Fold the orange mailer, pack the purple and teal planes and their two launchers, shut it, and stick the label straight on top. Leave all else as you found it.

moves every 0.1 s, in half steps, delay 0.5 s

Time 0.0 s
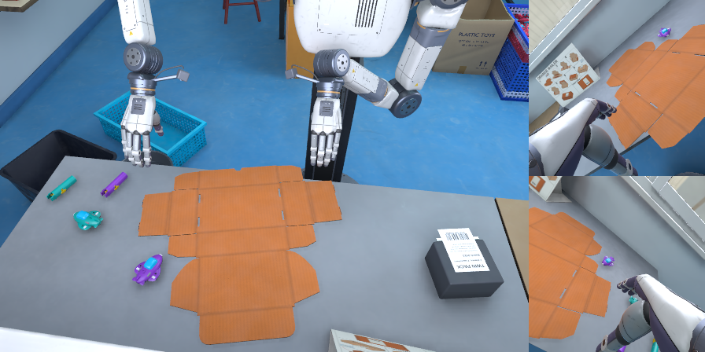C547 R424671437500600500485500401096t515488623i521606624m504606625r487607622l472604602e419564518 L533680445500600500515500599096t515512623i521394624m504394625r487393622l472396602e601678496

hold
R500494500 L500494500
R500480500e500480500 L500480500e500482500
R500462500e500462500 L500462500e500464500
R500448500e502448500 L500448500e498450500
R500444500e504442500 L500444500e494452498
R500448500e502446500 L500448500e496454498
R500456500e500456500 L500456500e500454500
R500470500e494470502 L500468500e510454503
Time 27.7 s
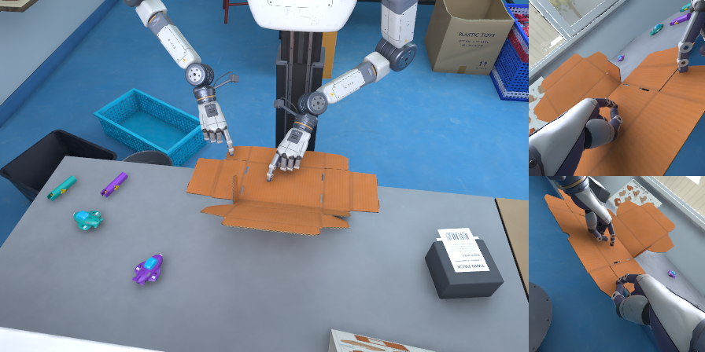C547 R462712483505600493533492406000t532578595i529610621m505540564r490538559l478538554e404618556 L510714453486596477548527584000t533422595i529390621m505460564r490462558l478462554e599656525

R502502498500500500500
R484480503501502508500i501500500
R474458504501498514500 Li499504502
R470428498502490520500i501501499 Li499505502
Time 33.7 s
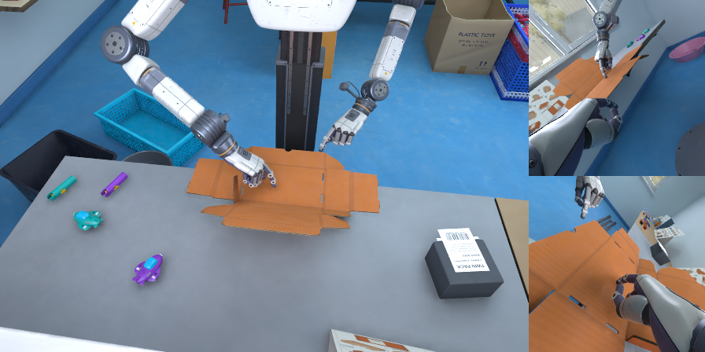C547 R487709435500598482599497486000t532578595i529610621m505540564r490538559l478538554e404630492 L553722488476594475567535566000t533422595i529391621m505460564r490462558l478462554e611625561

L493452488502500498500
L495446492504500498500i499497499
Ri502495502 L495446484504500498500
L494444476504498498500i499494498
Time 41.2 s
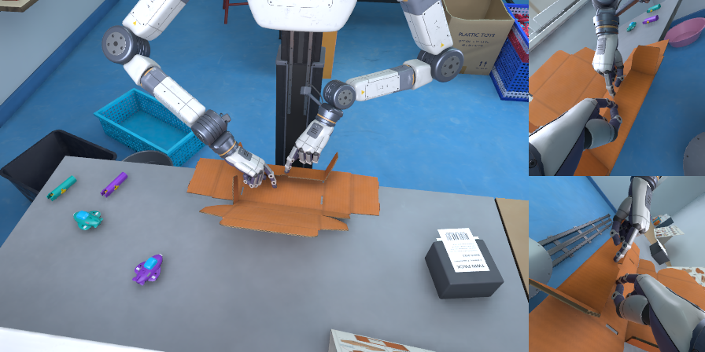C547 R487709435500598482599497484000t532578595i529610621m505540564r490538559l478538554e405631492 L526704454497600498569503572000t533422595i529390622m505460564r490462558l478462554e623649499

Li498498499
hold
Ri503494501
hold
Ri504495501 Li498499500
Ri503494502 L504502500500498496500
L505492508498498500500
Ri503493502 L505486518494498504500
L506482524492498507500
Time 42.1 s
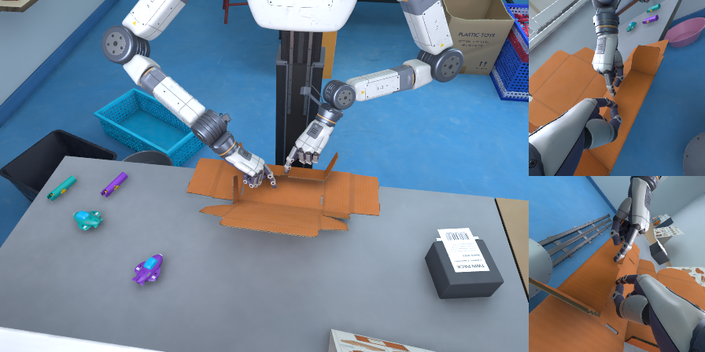C547 R487709435500598482599497484000t532578595i529610622m505540564r490538559l478538554e405631492 L526704454497600498569503572000t533422595i529390621m505460564r490462558l478462554e623649499

L509482533490498507500i498500500
L509486537491500509500
L511494537491504511500i499501501
L511498535489506511500i500501501e529474532
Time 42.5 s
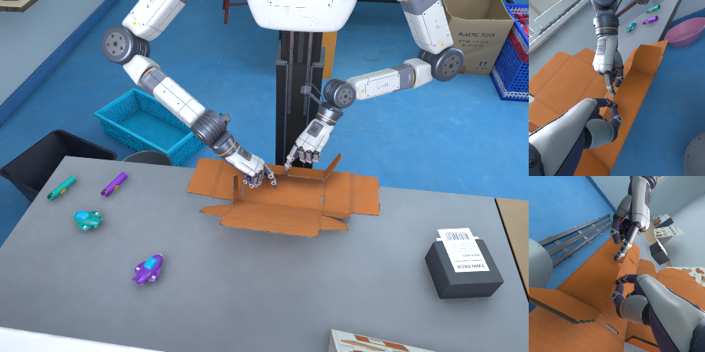C547 R487709435500598482599497485000t532578595i529610621m505540564r490538559l478538554e405631492 L526704455497600497569504572000t533422595i529389621m505460564r490462558l478462554e624649500

L510502531489506511500i501502501e524476530
L512506531491506509500e521476533
L531514538496502504500i502501500
L554520548502498498500
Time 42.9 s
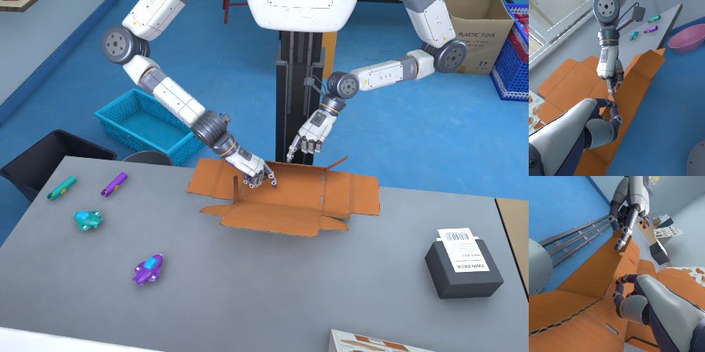C547 R488709435500598482599497485000t532578595i529610621m505540564r490538559l478538554e405631492 L528700461492599491568513572000t533422595i527389621m505460564r490462558l478462554e627646508

Ri502493503 L574520549506494496500
L581516540508492493500
L586512529508490493500
L588510521508490493500
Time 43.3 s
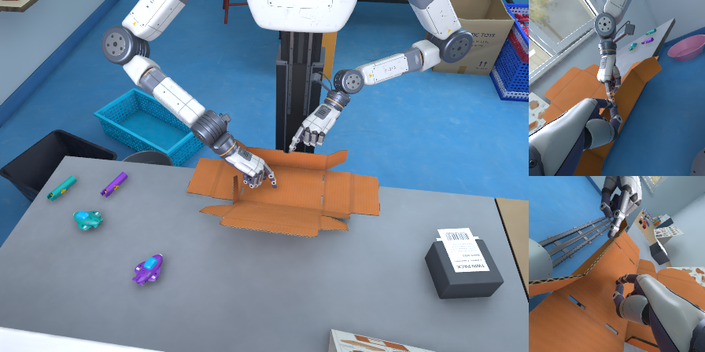C547 R487709435500598482599497485000t532578595i529610621m505540564r490538559l478538554e405631492 L530700467484597484570522568000t533422595i527390622m505460564r490462558l478462554e632641514

L589506505506492494500e544438497
L583502490506492494500e543444481
L555500484e529464480
Ri502494502 Le511486491
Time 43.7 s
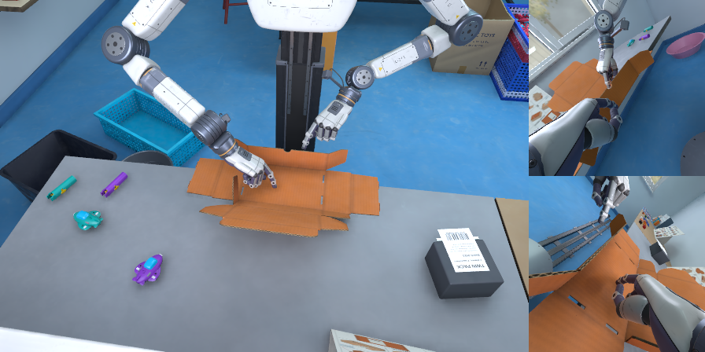C547 R487709435500598482599497485000t532578595i529610622m505540564r490538559l478538554e405631492 L542703475486598486568519570000t533422595i529391622m505460564r490462558l478462554e640631522

hold
hold
Ri503494501
Ri503495501 L513502485500502500500
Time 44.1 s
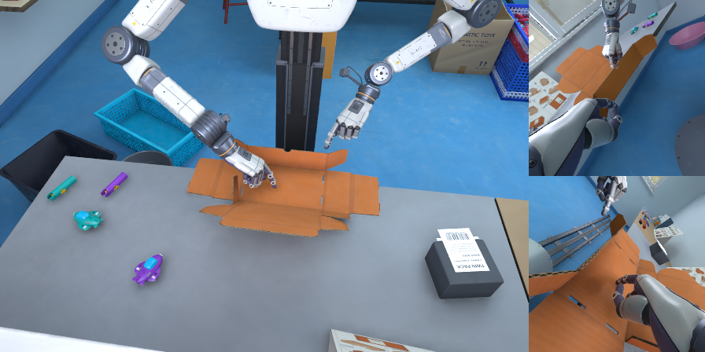C547 R487709435500598482599497485000t532578595i529610622m505540564r490538559l478538554e405631492 L559704477491599490565514575000t533422595i529391622m505460564r490462558l478462554e648619523

Ri502494501 L537502459500510500500
Ri502493502 L549502438500514500500
L547502428500514500500
Ri502492503 L531502427500514500500
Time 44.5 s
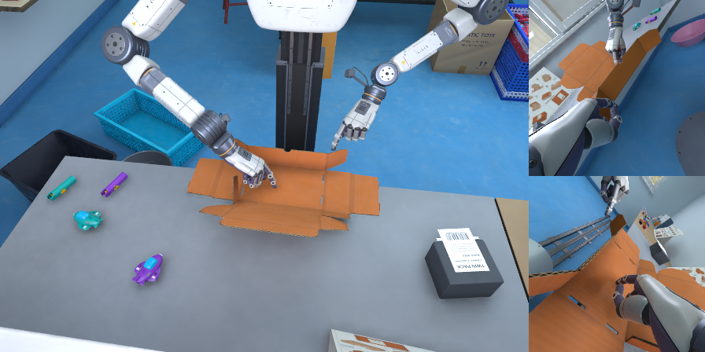C547 R487709435500598482599497485000t532578595i529610622m505540564r490538559l478538554e405631492 L562704476492599490564513576000t533422595i529391622m505460564r490462558l478462554e650617521

L516502425500518500500
L502502424500522500500
L494502424500528500500i499499499
L485502431500530500500e495496410
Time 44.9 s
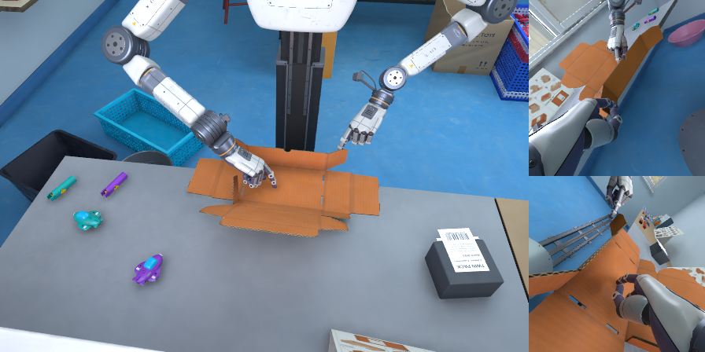C547 R487709435500598482599497485000t532578595i529611621m505540564r490538559l478538554e405631492 L567704470491599491568513572000t533422595i529391622m505460564r490462558l478462554e653613514

L477500438500530500500e489498415
L470500444500526500500e484502417
L464500451500528500500i500499500e479498411
L461498457500530498500e475492408
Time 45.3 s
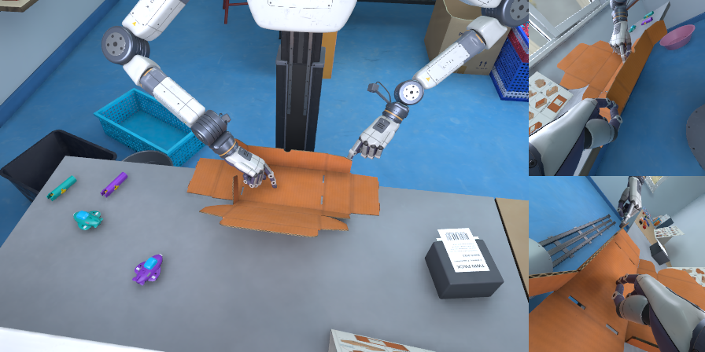C547 R487709435500598482599497485000t532578595i529610621m505540564r490538559l478538554e405631492 L571705456490599492576513564000t533422595i529391622m505460564r490462558l478462554e656611499

L461496463500534496500e471486404
L459496467498536494500i500498500
L452496472498542494500
L446496476497544492500i500498499e439468380
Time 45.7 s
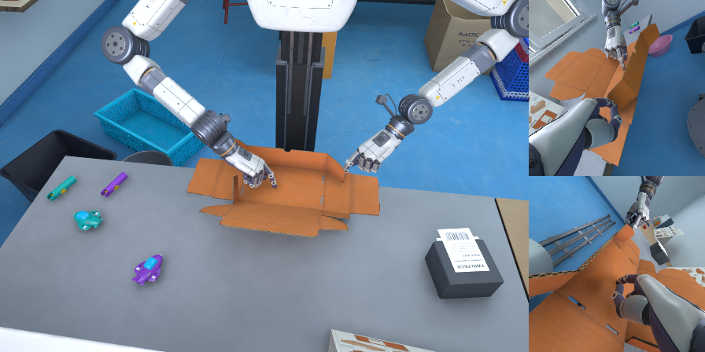C547 R488709435500598482599497485000t532578595i529610621m505540564r490538559l478538554e405631492 L567705445489599494587513548000t533422595i529391621m505460564r490462558l478462554e654610482

L443492484499546488500i500497499e427464383
Ri503493502 L440492497501546484500i500497499e418468392
L442494506503546482500i500498499e417474406
L449500516505542482500e425492432
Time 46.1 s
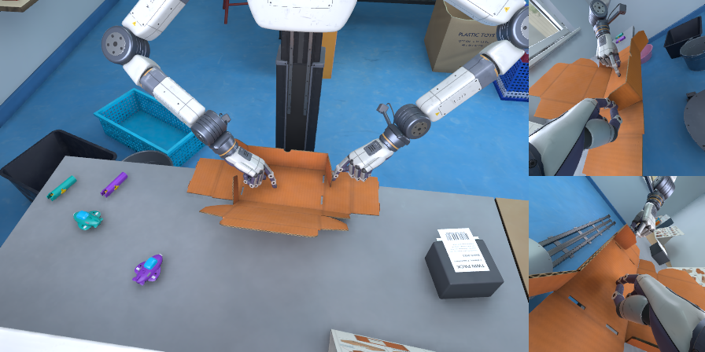C547 R488709435500598482599497485000t532578595i529610621m505540564r490538559l478538554e405631492 L560705438490599495595511528000t533422595i529391622m505460564r490462558l478462554e649608464

L460506523507536481500i501500499e441510456
Ri502492503 L468510527507530481500e447516468
L478508524507524483500i501500500
L485500517505516490500i501500500
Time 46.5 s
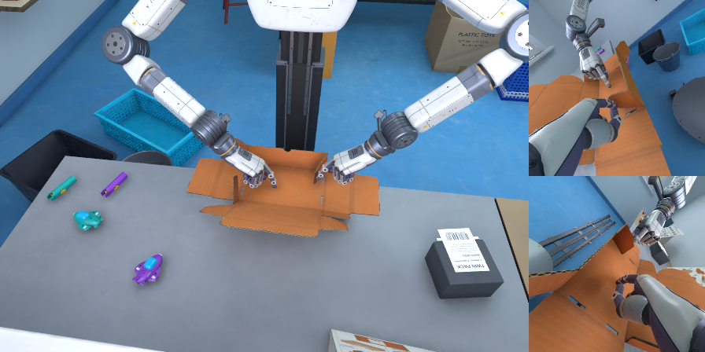C547 R488709435500598482599497485000t532578595i529610621m505540564r490538559l478538554e405631492 L550704435496600496600504498000t533422595i528389621m505460564r490462558l478462554e636602442

L493498509502508494500
Li501500500
hold
hold
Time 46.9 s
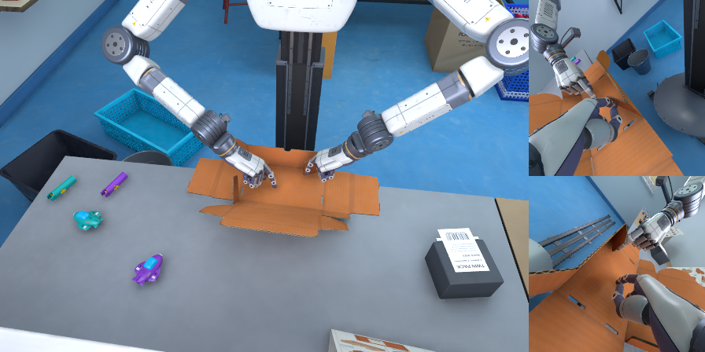C547 R488709435500598482599497485000t532578595i529610621m505540564r490538559l478538554e405631492 L542705439508600499596492473000t533422595i528389621m505460564r490462558l478462554e623602431

Li500500501
hold
hold
L502500498
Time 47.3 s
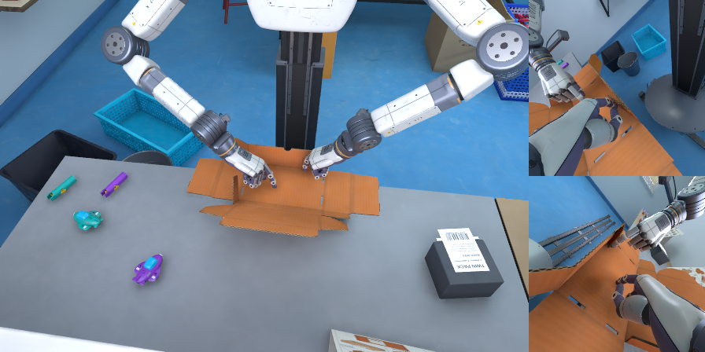C547 R487709435500598482599497485000t532578595i529610622m505540564r490538559l478538554e405631492 L540704441513599500593488466000t533422595i529390621m505460564r490462558l478462554e619603429

Ri501493502 L511498487499488508500i500501500
L526494472493472519500
L546494466492456525500
L560498471492448527500i500498499
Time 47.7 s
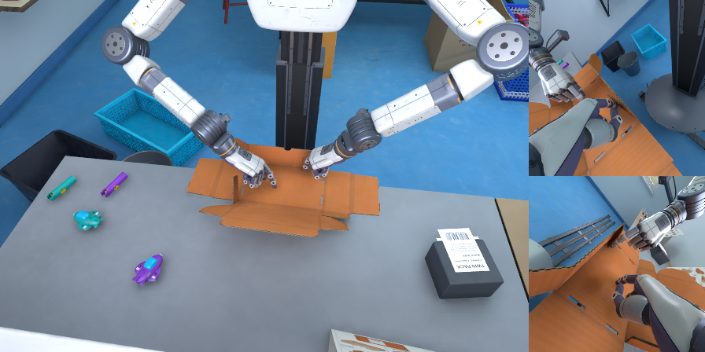C547 R488709435500598482599497485000t532578595i529610622m505540564r490538559l478538554e405631492 L540704441513599500593488466000t533422595i529390622m505460564r490462558l478462554e619603429

L569504485496444524500i500499499
L572508495498448520500
L549500484497474510500
L521490462494502500500e499468482
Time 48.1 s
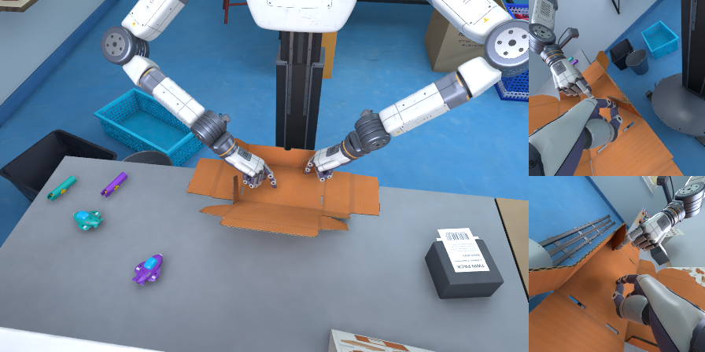C547 R487709435500598482599497485000t532578595i529610621m505540564r490538559l478538554e405631492 L542704438508600499596492474000t533422595i529391622m505460564r490462558l478462554e624602432

Ri502493502 L497482438491522493500e467454436
L478488446491528491500e457470437
L448492470489528491500e456502453
Ri502492502 L423498494487526493500
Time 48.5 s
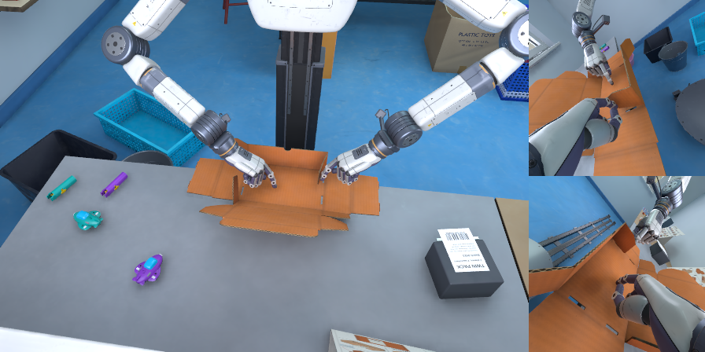C547 R488709435500598482599497485000t532578595i528610621m505540564r490538559l478538554e405631492 L555704435492600496599508512000t533422595i529390621m505460564r490462558l478462554e642605450

L404508505485522493500
L397520512488516495500
L411530513492510497500
Ri502492502 L443536510
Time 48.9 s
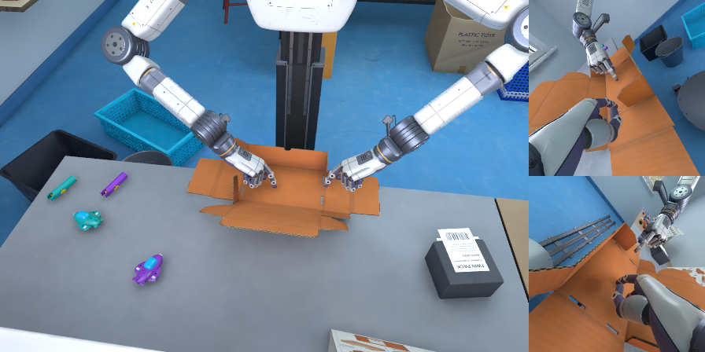C547 R487709435500598482599497485000t532578595i529610621m505540564r490538559l478538554e405631492 L554702425495599491600505499000t533422595i529390621m505460564r490462558l478462554e639599444

Ri502491503 L474534504
R494510504 L492530503
R481484511502506504500 L498518500
R459454521506514502500
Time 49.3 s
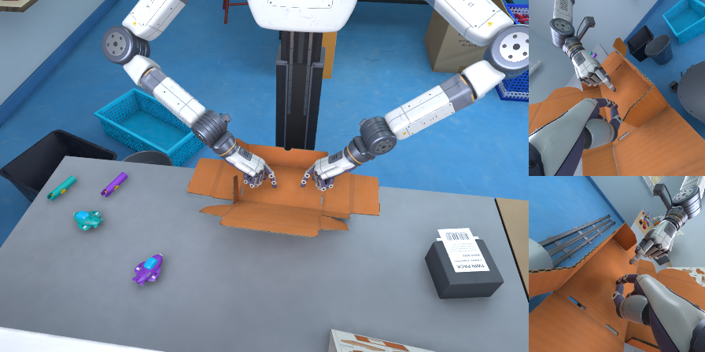C547 R488709435500598482599497485000t532578595i529610621m505540564r490538559l478538554e405631492 L536704426497599483599500485000t533422595i529390621m505460564r490462558l478462554e629608438

R431448537508524497500i501497501 L502514500i501501501
R408468553510534493500i499506499
R395492570511544489500i498508498 Li501501501
R393502574511552487500
